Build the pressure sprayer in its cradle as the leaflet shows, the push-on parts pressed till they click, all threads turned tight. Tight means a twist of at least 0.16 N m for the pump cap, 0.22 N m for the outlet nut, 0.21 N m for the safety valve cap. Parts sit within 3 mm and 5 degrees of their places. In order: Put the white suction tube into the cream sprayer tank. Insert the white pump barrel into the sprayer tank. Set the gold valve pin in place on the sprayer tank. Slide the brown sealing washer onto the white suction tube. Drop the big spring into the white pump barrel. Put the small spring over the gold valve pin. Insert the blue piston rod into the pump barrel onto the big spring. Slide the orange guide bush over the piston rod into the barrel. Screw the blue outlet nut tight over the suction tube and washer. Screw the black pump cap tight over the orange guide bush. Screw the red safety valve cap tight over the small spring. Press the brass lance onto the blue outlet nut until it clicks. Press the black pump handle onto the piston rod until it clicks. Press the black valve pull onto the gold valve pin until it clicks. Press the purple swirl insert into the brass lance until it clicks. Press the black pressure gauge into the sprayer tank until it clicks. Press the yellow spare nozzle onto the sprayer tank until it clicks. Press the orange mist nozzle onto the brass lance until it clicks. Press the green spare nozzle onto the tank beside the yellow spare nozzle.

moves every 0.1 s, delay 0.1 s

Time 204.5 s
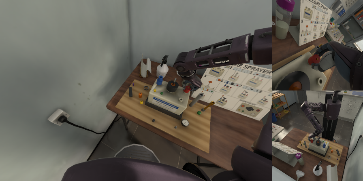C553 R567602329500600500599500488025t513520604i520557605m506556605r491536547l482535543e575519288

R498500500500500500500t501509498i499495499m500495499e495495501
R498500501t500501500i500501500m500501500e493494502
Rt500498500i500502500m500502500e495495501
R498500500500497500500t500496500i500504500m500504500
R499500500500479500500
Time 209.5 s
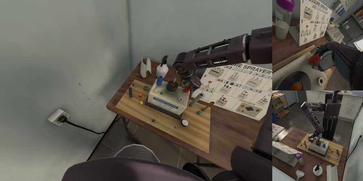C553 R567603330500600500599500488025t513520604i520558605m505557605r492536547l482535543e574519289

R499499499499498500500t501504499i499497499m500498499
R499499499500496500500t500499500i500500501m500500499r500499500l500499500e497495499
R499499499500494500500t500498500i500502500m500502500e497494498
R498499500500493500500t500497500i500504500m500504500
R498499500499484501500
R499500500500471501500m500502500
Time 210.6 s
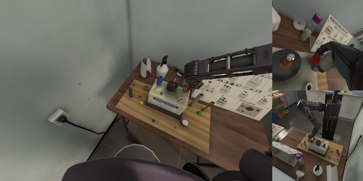C553 R566603330499600499580501560034t513516604i520563605m505562605r492535551l482533546e587519278

R500499499501444500500e546549448
R500499499501445500500r500500502e535545451
R500499499501446500500l500500501e523537461
R500500500501448501500r500500502
R500500500500451501500
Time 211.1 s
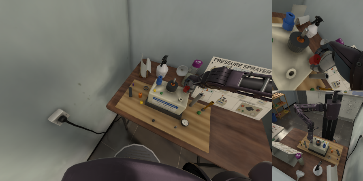C553 R566603330500600499502501600034t513516604i520563605m505563605r492534554l482533549e606539256

R500500501500454501500r500500501e502507496
R500499501501454501500r500499501e500515504
R499499501501454501500
R498499500501465501500
R497499500501481500500
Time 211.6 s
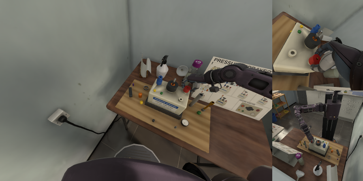C553 R567603330500600499431501572034t513516604i520563605m505563605r492534556l482533550e607545255

R498499499
hold
R499499499500500500500
hold
hold
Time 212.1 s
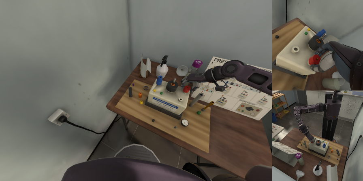C553 R566603330500600500420500560034t513516604i520563605m505563605r492533556l482533550e607546257

R499500500t500504500i500495500m500495500
R500500500
Rt500504500i500495500m500494500
Rt500499500m500494500
Rt500503500m500498499
R499500499500503499500t501510498i499495499m500496498r500500498l501500499
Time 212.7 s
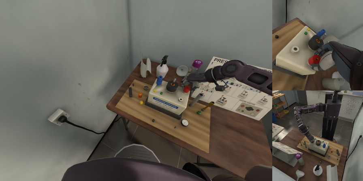C553 R566603330499600500420500560028t513517604i520559606m505557606r492533556l482533550e607546257

R500501499500517499500t501518496i499492498m500493497l501500498
R499500499500534499500t501518496i499491498m500492497r500500497
R499500499500544500500t502518495i499490497m500490496l500500498
R499500499500546500500r500500498l500500498
R499501499500548500500r500500498
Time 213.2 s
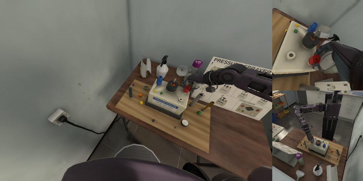C553 R567603330500600499452501588025t512520604i520558605m505558605r492533553l482533547e608544253

R499500500500552500500m499490497r500500498l500500498
R498500500501555500500
R499500501501557500500r500500498l500501498
R498500501500557499500e481488541
R497501501499557500500e470469550
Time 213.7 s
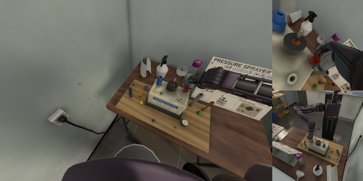C553 R566603330499600500545501589025t512520604i520557605m505557605r492533550l482534544e604543263

R497501500499557499500t504518495m500491497r500501498l500501499e456447554
R499500500499558499500e446442551
R500500500499558498500e442451545
R500500500499558499500e444467538
R499500500500551499500r499501499l500500499e453480529
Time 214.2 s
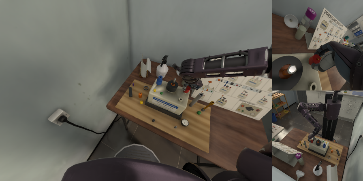C553 R567603330500600500598500517025t512520604i520557605m505557605r492534548l482535543e582521285

R499499500500533499500
hold
R499500500499503500500
hold
hold
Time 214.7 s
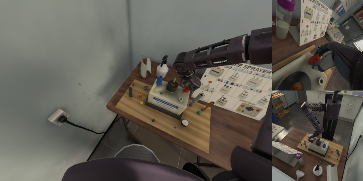C553 R567603330500600500599500488025t512520604i520557605m505557605r491535547l482535542e574519289

Rt504517496i498492498m500492497r500501500e497496500
R498499500t502508499i499496500m500496499
R498499500501500500500t500499500i500501500m500501500r500499500
R498500500501497500500t500497500i501502500m500503500r500499500
R499500500500479500500t500496500i500503500m500504500
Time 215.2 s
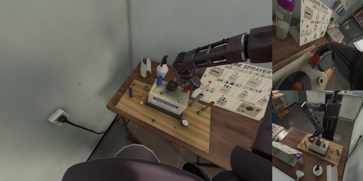C553 R567603330500600500599500489028t512518604i520559605m505559606r491535547l482535542e574518289

R499500500500460500500
R499499499500447500500i500501500e531498474
R499499498500444500500i500501500m500502500r500500502l500499502e540506468
R498499498500443501500r500499505l500498504e550520460
R498500499500444501500i500501500r500499504l500499503e556536453
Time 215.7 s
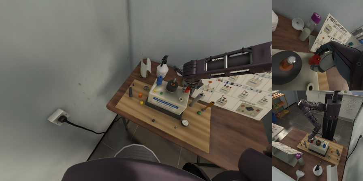C553 R566603330500600499577501564034t513515604i520562605m505563606r492534549l481534544e588519277

R499500499501444500500t500501500l501499505e553547449
R500499500501444500500r500500502e544549449
R500499500501445500500e531542455
R501499500501446500500r500500502
R501500499501450500500r500500502l500500501
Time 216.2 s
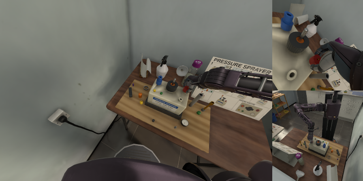C553 R566603330501600499496501600034t513516604i520562605m505563606r492534553l482533549e606538256

R500499500501455501500e504506490
R500500501500458501500r500500502e503512496
R500499501500457500500e501521504
R499499500501455500500
R498499500501466501500
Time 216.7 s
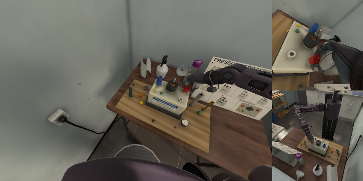C553 R567603330500600499436501577034t513516604i520562605m505563606r492533555l482533550e608543254

R497499500501481501500
hold
hold
hold
R500500499t500505500i500494500m500494499
R500500499500501499500
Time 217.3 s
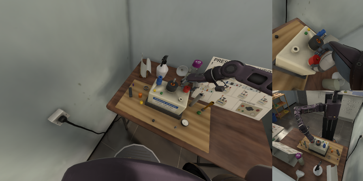C553 R566603330499600500420499559034t513516604i520562605m505563606r492533556l482533550e607546257

Rt500505500i500494500m500494500
R499500499499501499500t500501500i499498500m500499500
R499500499499500499500t501508499i499495499m500497499r500500499
R499500500500503499500t501515496i499492497m500494497r500500497l500500498
R499500500500517499500t502519495i499490497m500492497l501500498
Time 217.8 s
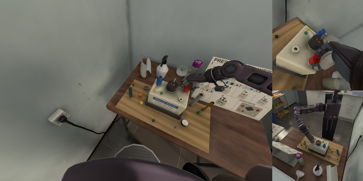C553 R567603330501600500420501560027t513519605i520558606m505559605r492533555l482533550e607545257

R500500499500534500500
R499500499500544500500t502518495i498489498m500491498r500500498l501501498
R499500499500545500500t502516496i498490498m500492498r500500498
R499500499500546500500t503518495i498489497m500491497r500500498l500500498
R499500500501550500500r500500498l500500498
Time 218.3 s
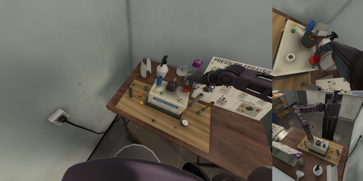C553 R567603330501600499459501591025t512521604i520558606m505558605r492534552l483534547e608544253

R499500500501554499500r500500498
R499500500501557499500m499491497r500500498l500500498
R498500500501557500500e481492540
R497501501501557500500e471471548
R498501500500556500500r500501499l500501499e458449552
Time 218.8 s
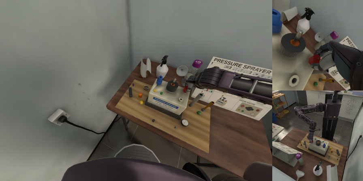C553 R566603330500600500552500585025t512520604i520558605m505558605r492533549l482533544e601540268

R499500500500557499500e446442551
R500500500500558499500e442451545
R500500500500558499500e444466538
R499500500500553500500t505518494r500501499l500501499e453479529
R499500500500534500500
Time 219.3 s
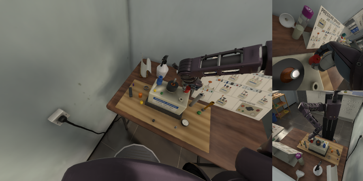C553 R567604330501600500600499509025t512520604i520558605m505558605r492534548l482534543e577520288

R499499500500515500500
hold
Rt503517496i499490498m500493498r499501500
Rt502513497i499492498m500495498
hold
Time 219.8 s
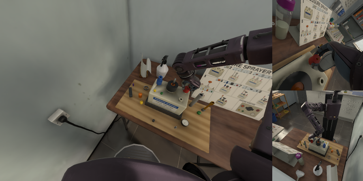C553 R567603330501600500599499488025t513520604i520558605m505557605r491536547l482535542e574519289

Rt502514497
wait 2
R499499500500498500500t501510498i499494499m500496499e496495500
R499499500500496500500t500503500i500498500m500499500e496493499
R498499500500494501500t500499500i500501500m500501500e498494498
R498499500500491501500t500497500i500503500m500503500
R499499500500480501500t500496500i500503500m500503500
